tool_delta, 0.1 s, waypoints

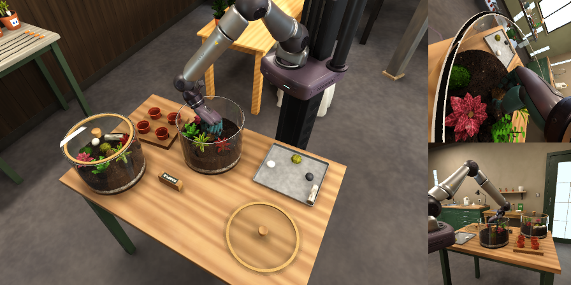R -47 819 756, -10 96 -25, 93 0 -36, 18, tips 14 23 124, 15 68 125, 7 45 64, -10 42 57, -22 42 52. Base. Camera 930, -3 75 66, 100 4 0

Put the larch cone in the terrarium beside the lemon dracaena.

R501500505500500500502t500498500i500502500m500500500r500499501l500500500 B500500500
